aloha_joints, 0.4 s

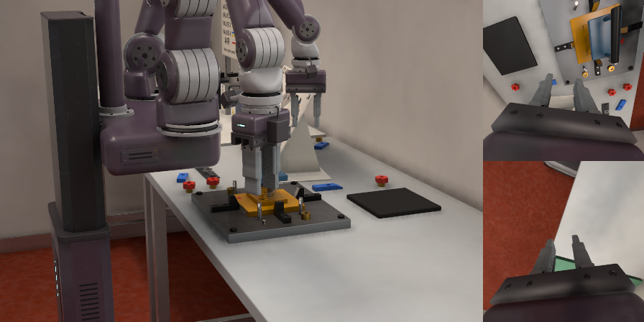R joints 81 6 19 123 0 32 -20, 108 -475 231, 0 0 -100, 87 49 0, 34. L joints -19 19 23 100 2 38 82, 416 59 209, 0 -2 -100, -90 44 -1, 42. Torso joints 806. Base. Camera -306 -1620 592, 30 92 -26, 95 -32 -1
[-0.337, 0.327, 0.403, 1.749, 0.030, 0.655, 1.432, 0.44, 1.407, 0.106, 0.329, 2.150, 0.003, 0.551, -0.355, 0.36, 0.806, 0.000, 0.000, 0.000]

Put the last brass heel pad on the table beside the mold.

[-0.081, 0.317, 0.309, 1.657, 0.015, 0.857, 1.101, 0.44, 1.407, 0.106, 0.329, 2.150, 0.001, 0.550, -0.353, 0.36, 0.806, 0.000, 0.000, 0.000]
